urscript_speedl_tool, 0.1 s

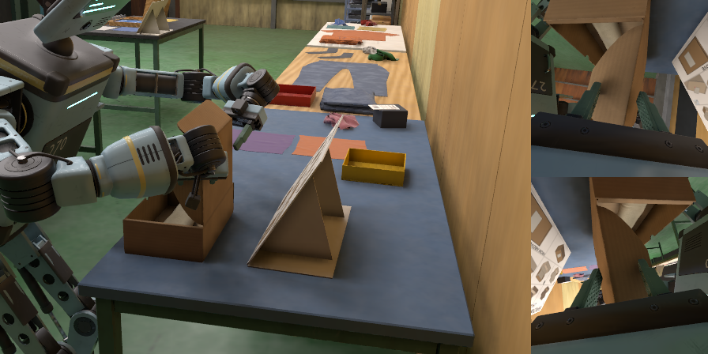R -133 467 1259, -15 58 80, -98 0 -18, 57. L -84 462 1522, -43 58 -70, 85 0 -52, 57. Base. Camera 662, 1 34 94, 100 -3 0

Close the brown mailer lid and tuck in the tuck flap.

speedl(in_tool([-0.002, 0.043, 0.025, 0.21, 0.16, -0.42]), a=5) # right
rq_move(122) # right
speedl(in_tool([-0.009, -0.044, 0.020, -0.18, 0.16, 0.33]), a=5) # left
rq_move(123) # left
set_base([0.000, 0.000, 0.00])
